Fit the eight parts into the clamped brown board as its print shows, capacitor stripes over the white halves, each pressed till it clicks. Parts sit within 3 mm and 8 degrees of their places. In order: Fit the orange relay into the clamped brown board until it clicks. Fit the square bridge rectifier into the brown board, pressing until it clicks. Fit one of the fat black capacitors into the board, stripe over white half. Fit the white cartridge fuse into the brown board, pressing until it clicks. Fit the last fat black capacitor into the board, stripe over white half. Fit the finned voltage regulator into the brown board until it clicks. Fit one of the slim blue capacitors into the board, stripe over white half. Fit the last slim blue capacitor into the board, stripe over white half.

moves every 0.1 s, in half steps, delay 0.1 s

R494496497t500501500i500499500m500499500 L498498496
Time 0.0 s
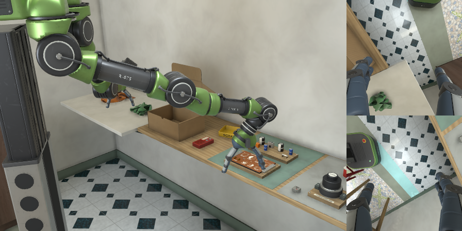C521 R560671548500600500599500517126t500425646i512574647m488574647e500584525 L413671743500600500401500483126t500575645i512426647m488426647e412621662

R497498495501502497500t500509500i500491500m500491500 L512498496502502499500
R505498493502506495500t500512500i500488500m500488500 L534498491505504497500
R516500487502514490500t500511500i500489500m500489500 L572498487511508494500
R529502482500524484500t500510499i500490499m500490499 L614498476516514492500
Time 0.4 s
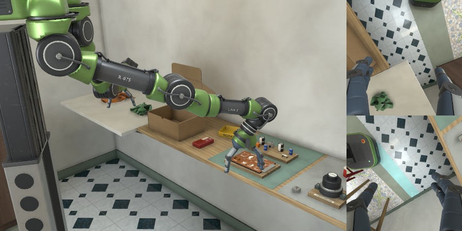C521 R561671547502600500599498514109t500436646i512562647m488562647e499586524 L417671743501600502401501485126t500575645i512426647m488426647e413622660

R536504474501532481500t500511500i500489500m500489500 L647498465518518488500
R538508469503538480500t500511500i500489500m500489500 L663498454520520487500
R532508463503540480500t500512500i500488500m500488500 L669498442519520485500
R525508462502544483500t500511500i500489500m500489500 L666498432520520482500
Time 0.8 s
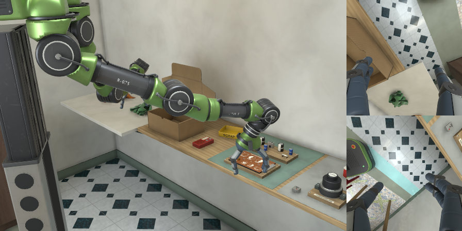C521 R568672543512599500599488496083t500450646i512549647m488549647e498592520 L441671737507599511400508495126t500575645i512426647m488426647e420625653

R515508456501544486500t500511500i500489500m500489500 L661498419518520479500
R507508453502546490500t500511500i500488500m500488500 L654498407516520478500
R501508450502546492500t500512500i500488500m500488500 L646498395515518476500
R495510448503546494500t500512500i500488500m500488500 L638498384513516477500
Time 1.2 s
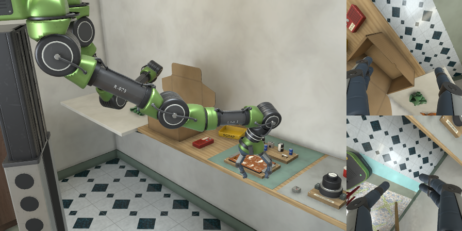C521 R570673537517598497595482473055t500463646i512535647m488535647e494600515 L466671725519596519402518506126t500575645i512426647m488426647e424629642

R489510449504546495500t500505499i500496499m500496499 L629498372510516476500
R482510449503546496500t500519494i500485496m500485496 L619498362509516475500
R474510451504546498500t500505499i500496499m500496499 L605498352507514474500
R469510451504546500500t500518495i500486497m500486497 L589498344504512473500
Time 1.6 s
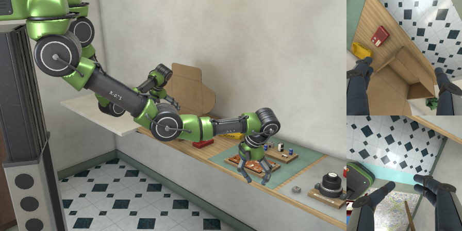C521 R568675529518598494585481451028t500479643i512523645m488523645e488608510 L485671705532592523406529515126t500575645i512426647m488426647e423633630

R466510453504546500500t500494503i500503502m500503502 L574500336502512474500
R464510453505544502500 L557500329499510473500
R461510457505544502500 L538502324498508474500
R458510459506544503500 L517502319493506474500
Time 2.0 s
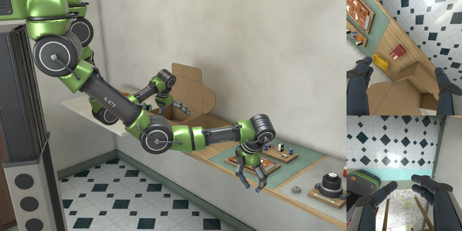C521 R563677523516598492571483432034t500474645i512525646m488525646e481616505 L496671680545586522411542520126t500575645i512426647m488426647e416637618

R454510461506544503500 L493502320490504476500
R450510465506542503500 L467504323486500478500
R446508467509540504500 L441504330483496482500
R444508471507538505500 L417506340482492483500
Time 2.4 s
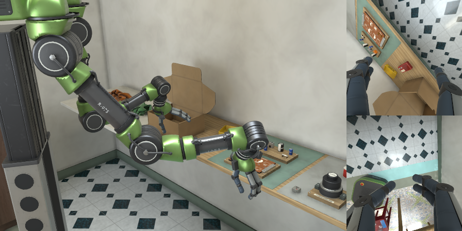C521 R557678517513599492556486418036t500473646i512526647m488526647e474621502 L495671656555582517416552519126t500575645i512426647m488426647e405639609

R440508473508538507500 L395506354480488488500
R439510476508536507500 L376506369478484493500
R437510479509536509500 L359506385477480499500
R436510482509534509500 L347506400475476504500
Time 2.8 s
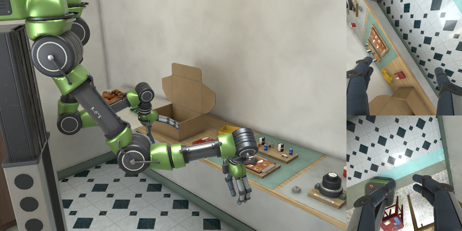C521 R547680513508600495537492407036t500473646i512526647m488526647e463628499 L477672631559580513419558506126t500575645i512426647m488426647e377636601

R437508484510532510500 L345506417476474510500
R438508485508530511500 L348504431478472514500
R447506490507524510500 L369502450482474514500
R460504494506518506500 L399502463486480512500
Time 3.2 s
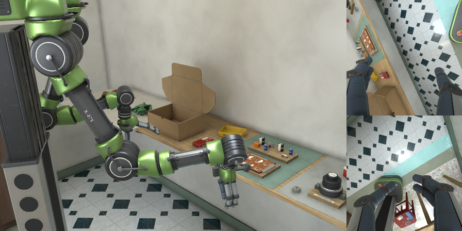C521 R539681511502600499523498403036t500473646i512526647m488526647e457631497 L456673620553584511417554490126t500575645i512426647m488426647e360630598

R474502498 L434500478
R486500499501506502500 L465500489496494505500
hold
hold
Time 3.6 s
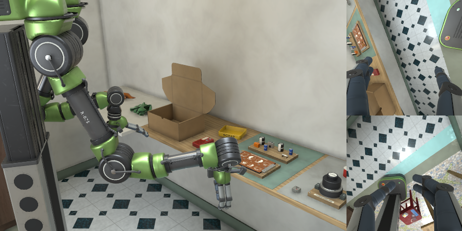C521 R535682511500600500517500401036t500473646i512526647m488526647e452633497 L446674617549587511415550482126t500575645i512426647m488426647e349624596

L497500499
hold
hold
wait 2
R497498499 L496498500
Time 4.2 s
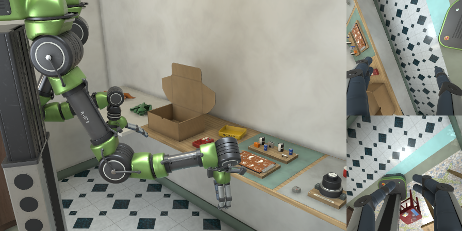C521 R535682511500600500517500401036t500473646i512526647m488526647e452633497 L445674617548587511415550482126t500575645i512426647m488426647e349624596

hold
hold
R496498500
hold
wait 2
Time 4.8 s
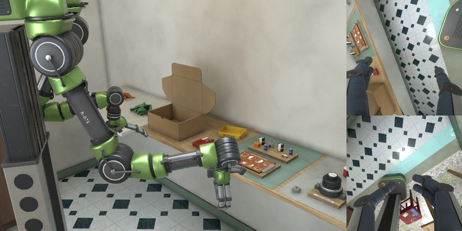C521 R535682511500600500517500401036t500473646i512526647m488526647e452633497 L445673617549587511415550482126t500575645i512426647m488426647e349623596

hold
B504502503
B512506509
B520511515
L505504504498500501500 B528516520
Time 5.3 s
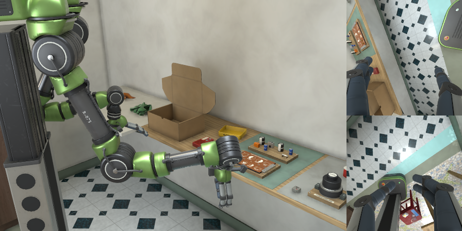C521 R537681514501600501518501402036t500473646i512526647m488526647e454633499 L446673619549586512416550480126t500575645i512426647m488426647e350623597

L506504508 B535520525
B542524531
B547527535
B552530539
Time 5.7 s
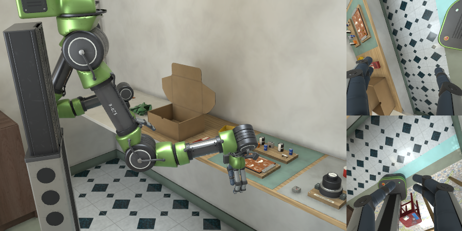C521 R556682541500600500527500404036t500473646i512526647m488526647e475633519 L455673637547587516418550472126t500575645i512426647m488426647e362623607

B556532542
B559534545
B561536546
B562537547
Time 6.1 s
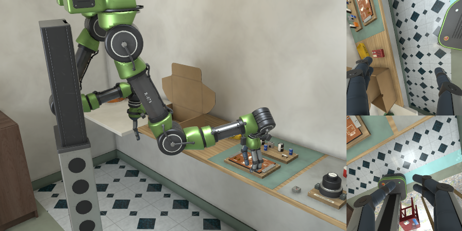C521 R574682575500600500538500407036t500473646i512526647m488526647e493633540 L464673660545587521421550464126t500575645i512426647m488426647e373623617

B563537548
B562537548
B561536546
B558534543
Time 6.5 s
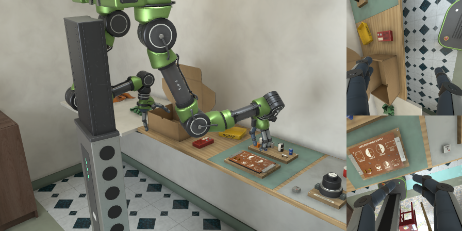C521 R591682621500600500550500413036t500473646i512526647m488526647e516633574 L471674689541587527427549453126t500575645i512426647m488426647e386623634

B554531540
B549528537
B544525533
B538521529
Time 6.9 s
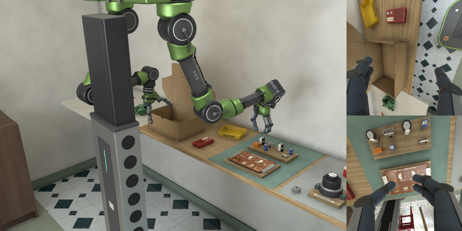C521 R601682660500600500559500420036t500473646i512526647m488526647e531633606 L473674714538587531433549445126t500575645i512426647m488426647e395623650

B531518523
B523513518
B516509512
B508504506
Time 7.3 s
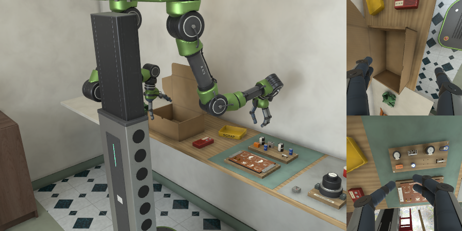C521 R604682682500600500564500424036t500473646i512526647m488526647e539634626 L473674728536587534436549441126t500575645i512426647m488426647e400623660

hold
hold
hold
hold
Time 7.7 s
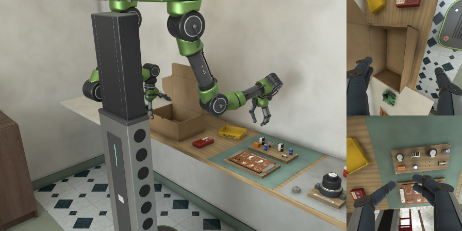C521 R604682683500600500565500424036t500473646i512526647m488526647e540634629 L473673729536587534437550441126t500575645i512426647m488426647e401623662

hold
hold
hold
hold
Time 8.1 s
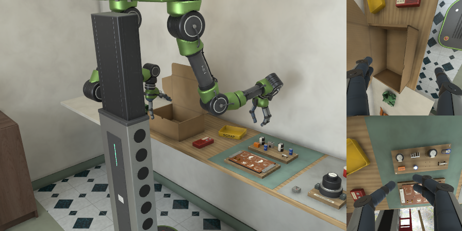C521 R604682684500600500565500424036t500473646i512526647m488526647e540633629 L473674729536587534437549441126t500575645i512426647m488426647e401624662

hold
hold
hold
hold
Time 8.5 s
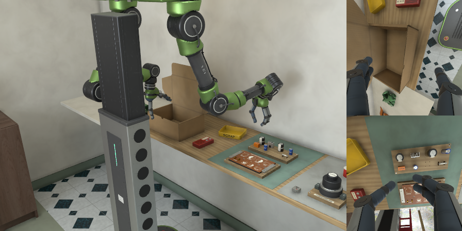C521 R604682683500600500565500424036t500473646i512526647m488526647e540633629 L473674729536587534437550441126t500575645i512426647m488426647e401623662

R495514503
R492534506500498500500
R489570508
R488598511500496500500
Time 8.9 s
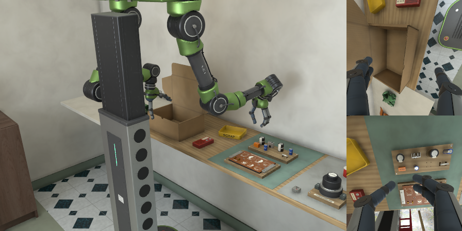C521 R604686684500600500565500424036t500473646i512526647m488526647e540633629 L473674729536587534437550441126t500575645i512426647m488426647e401623662

R488614511
R491614509
R493594504
R496568502
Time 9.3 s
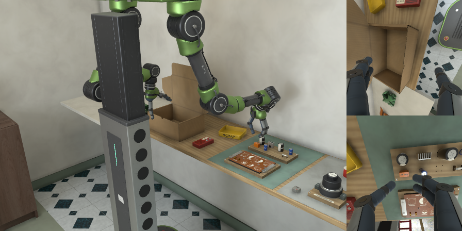C521 R602703686499600500566500425036t500473646i512526647m488526647e540633630 L473674729536587534437549441126t500575645i512426647m488426647e401623662

R497540499
hold
hold
hold
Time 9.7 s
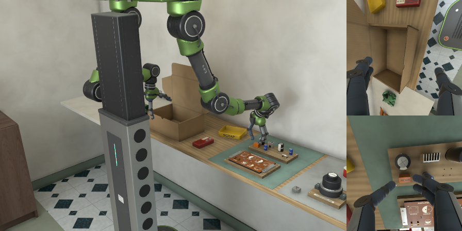C521 R602708686500600500566500425036t500473646i512526647m488526647e541633631 L473674729536587534437550441126t500575645i512426647m488426647e401623662

hold
hold
R500510500
R500522500500502500500
R499530498
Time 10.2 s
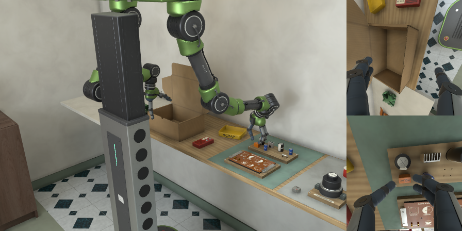C521 R602709686500600500566500425036t500473646i512526647m488526647e542633631 L473674729536587534437549441126t500575645i512426647m488426647e401623662

R499532498
R499522498
hold
R497504499
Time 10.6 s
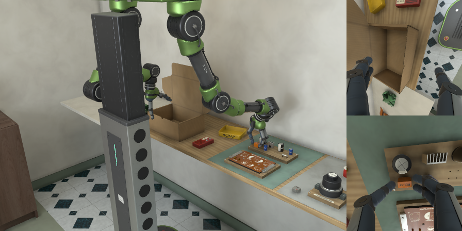C521 R602714686500600500566500425036t500473646i512526647m488526647e543632632 L473674729536587534437550441126t500575645i512426647m488426647e401623662

hold
hold
Rt500505500i500496500m500496500
Ri500495500m500495500
Rt500506500i500495500m500495500
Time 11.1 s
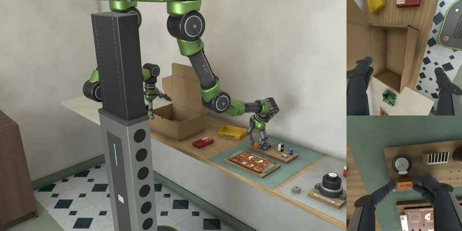C521 R602714686500600500566500425030t500476646i512523647m488523647e543632632 L473674729536587534437550441126t500575645i512426647m488426647e401623662

Rt500505500i500495500m500495500
Rt500504498i500497499m500497499
Rt500507497i500495498m500495498
R499494498t500510496i500493497m500493497
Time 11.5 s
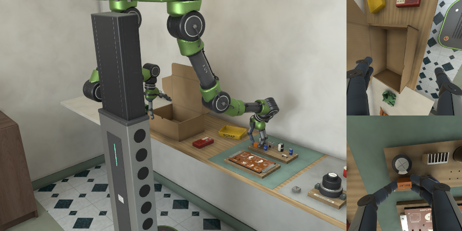C521 R602714686500600500566500425024t500479645i512521646m488521646e543632632 L473674729536587534437550441126t500575645i512426647m488426647e401623662

R499476498500498500500t500509497i500493498m500493498
R499456494500492500500
R496450475499462498500
R491454453498430496500
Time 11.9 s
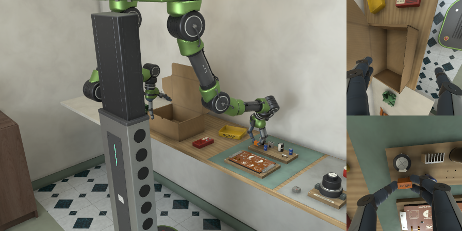C521 R602710686500600500567500426023t500480645i512520646m488520646e542632631 L473674729536587534437550441126t500575645i512426647m488426647e401623662

R485470433500402487500
R482482424501390477500
R480492420503386462500
R480496420502386453500
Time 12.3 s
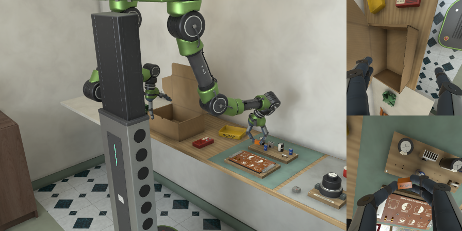C521 R601706675510599503596491473023t500480645i512520646m488520646e537635627 L473674729536587534437549441126t500575645i512426647m488426647e401623662

R480498420500386453500
R479498418493384456500
R481498417485382467500
R483498416477380478500
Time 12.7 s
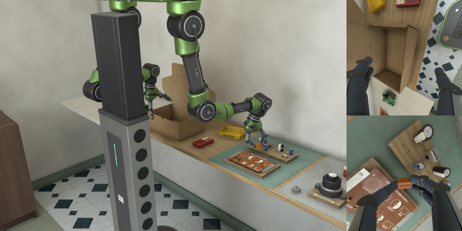C521 R598706663529595514590468531023t500480645i512520646m488520646e523638620 L473674729536587534437550441126t500575645i512426647m488426647e401623662

R485498417470378491500
R486498419463380504500
R488498422459382517500
R490498426458384527500
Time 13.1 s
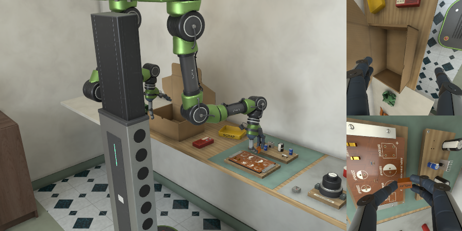C521 R597705652523596516558473577023t500480645i512520646m488520646e518639617 L473674729536587534437550441126t500575645i512426647m488426647e401623662

R490498426460384528500
R489498424468382524500
R486500419476380515500
R484498415486378508500
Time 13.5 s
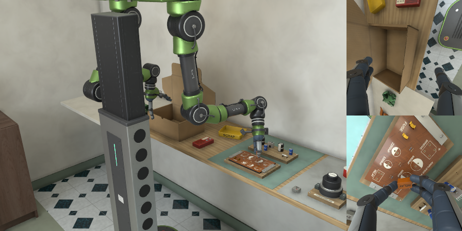C521 R595706639502600505495495600023t500480645i512520646m488520646e516639616 L473674729536587534437549441126t500575645i512426647m488426647e401623662

R484498418492382502500
R485500424496390500500
R489512445497420499500
R494522467499450498500
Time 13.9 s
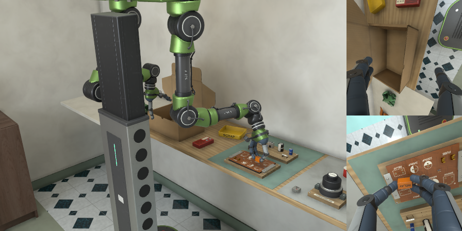C521 R593706628499600502446497584023t500480645i512520646m488520646e506639611 L473674729536587534437550441126t500575645i512426647m488426647e401623662

R497522486
hold
R499508498
hold
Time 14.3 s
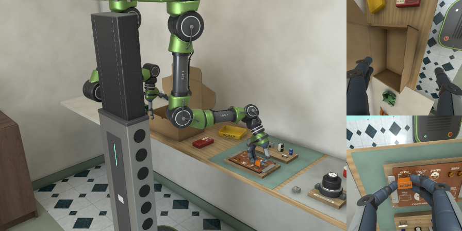C521 R592709626499600502433498575023t500480645i512520646m488520646e501639610 L473674729536587534437550441126t500575645i512426647m488426647e401623662

hold
hold
R497506499498504501500
R497512499498506501500
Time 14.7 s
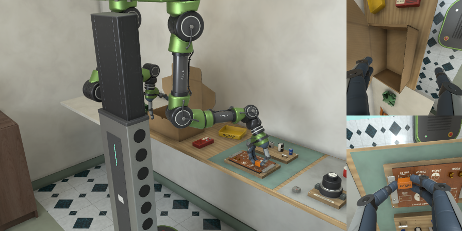C521 R592709625499600502434498575023t500480645i512520646m488520646e501639610 L473674729536587534437550441126t500575645i512426647m488426647e401623662

R497514499498506501500
R498514501
R498512501
R500508500
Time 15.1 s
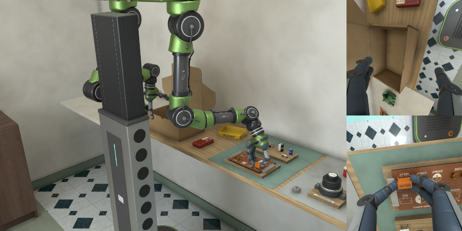C521 R592711625498600501436498576023t500480645i512520646m488520646e501639610 L473674729536587534437550441126t500575645i512426647m488426647e401623662

hold
R499502498
Rt500507498i500492498m500493498
hold
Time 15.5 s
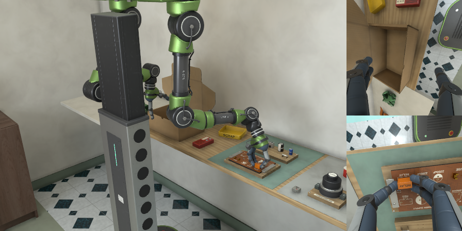C521 R592712625499600501436498576023t500480645i512520646m488520646e502639610 L473674729536587534437550441126t500575645i512426647m488426647e401623662

hold
R498506501t500517494i500485495m500486495
R498514501t500529486i500476490m500476490
R500522500t500535480i500470486m500471486
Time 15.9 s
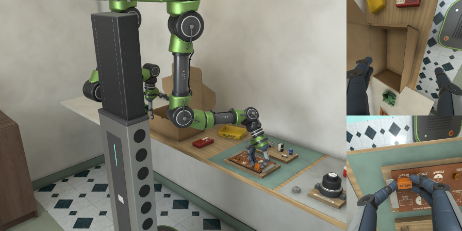C521 R592713625499600501436498577021t500481644i512519646m488519646e502639610 L473674729536587534437550441126t500575645i512426647m488426647e401623662

R499528498i500471486
R497534499i500470486m500471487
R497538499t500534480i500471487
R497538499499500503500m500472487
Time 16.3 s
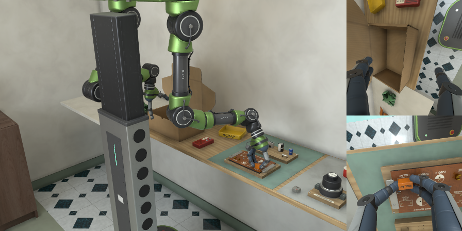C521 R592714625500600501436499577018t500483643i512520645m488515644e503639611 L472674729536587534437550441126t500575645i512426647m488426647e401623662

R496532500
R496520500
R494506501
R494502501
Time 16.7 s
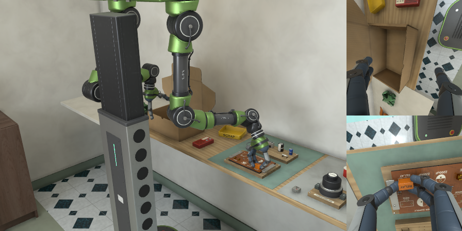C521 R592714625498600501436498577016t500484642i512521645m488513644e503639611 L472674729536587534437550441126t500575645i512426647m488426647e401623662

R494498501
hold
hold
hold
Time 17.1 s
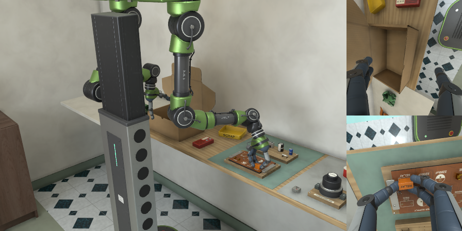C521 R592713625498600501436498577017t500483642i512521645m488513644e503639610 L473673729536587534437550441126t500575645i512426647m488426647e401624662

hold
Rt500518492i500484495m500488495
R495502503t500501500i500499500m500499500
Rt500499500i500501500m500501500
R496498500t500498500i500502500m500503500
R496480497500500500500t500498500i500503500m500504500
R499458494500506500500i500503500m500505500
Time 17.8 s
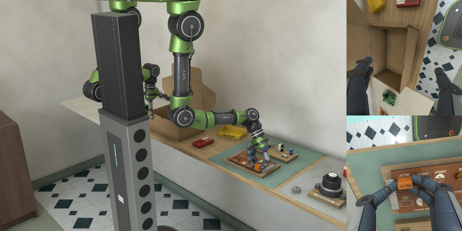C521 R592713626498600501436498577022t500479643i512523645m488514644e502639610 L473673729536587534437550441126t500575645i512426647m488426647e401624662

R515438472500528500500t500499499m500505500
R534432448500554500500i500499500
R555446425499580498500t500499500i500499500m500505500
R568468411499596498500t500497502i500500501m500506502
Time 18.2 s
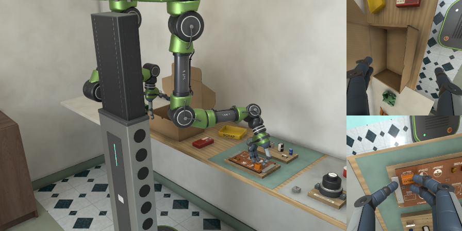C521 R595705621498600501449498586027t500478643i512525645m488519644e506639612 L473673729536587534437550441126t500575645i512426647m488426647e401623662

R577486402497604499500t500495503i500502501m500506502
R578496400497606499500
R580498399498608501500t500497501
R577498398497608499500m500502500
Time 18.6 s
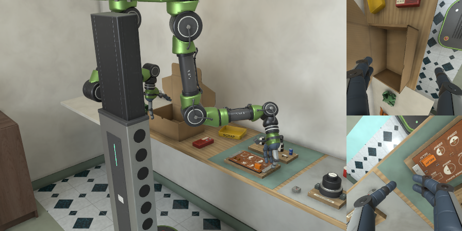C521 R605703609500600501493499600034t500474645i512526646m488525646e519639614 L473674729536587534437550441126t500575645i512426647m488426647e401623662

R577498398497608499500
R574504400497606499500t500499500
R568524410498596501500i500501500
R556546423498582501500
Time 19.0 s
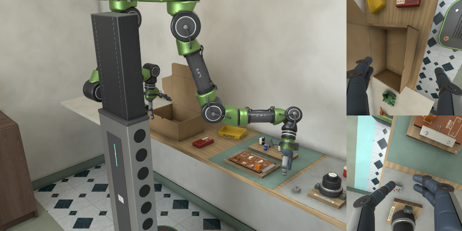C521 R617703594501600501548499588037t500473645i512526646m488527646e540635612 L473673729536587534437550441126t500575645i512426647m488426647e401623662

R537556446498556501500
R518554470
R503536489
hold
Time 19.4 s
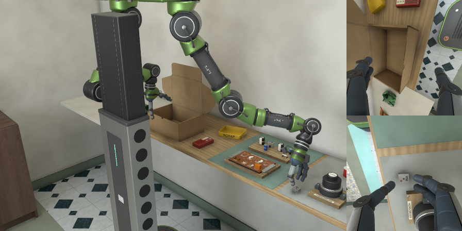C521 R624711583500600500576500565038t500472645i512527646m488527646e557627607 L473673729536587534437550441126t500575645i512426647m488426647e401623662

hold
hold
hold
hold
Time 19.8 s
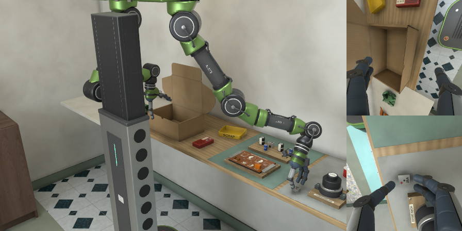C521 R624713583500600500577500564038t500472645i512527646m488527646e558626606 L473674729536587534437550441126t500575645i512426647m488426647e401623662

hold
hold
R498498501
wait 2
R500510500500502500500
